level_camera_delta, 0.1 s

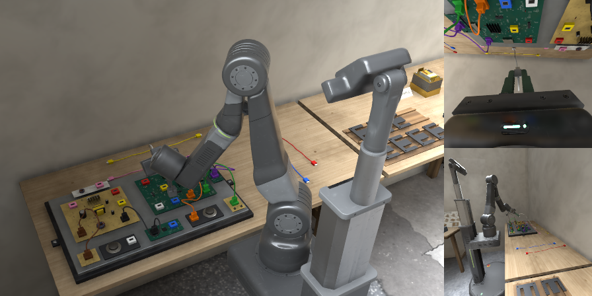R -176 1009 1248, -22 62 76, -90 18 -40, 15. Base. Camera 1206, 1 61 80, 100 -2 0

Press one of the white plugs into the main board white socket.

R505540469491492511485 B500500500
